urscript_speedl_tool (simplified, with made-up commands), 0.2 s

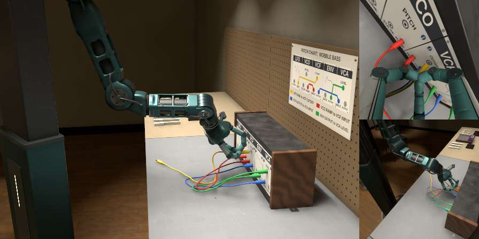R 204 482 1273, 71 70 4, 40 -35 -84, 2, tips 0 -11 136, 5 3 133, -10 5 136. Base. Camera 576, -1 27 96, 100 2 0

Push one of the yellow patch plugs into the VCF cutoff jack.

speedl(in_tool([0.005, 0.003, 0.005, 0.00, 0.00, 0.00]), a=5)
rq_move(255)
set_thumb([0.000, 0.020, -0.017])
set_index([-0.020, -0.013, -0.020])
set_middle([0.023, -0.013, -0.022])
set_base([0.000, 0.000, 0.00])
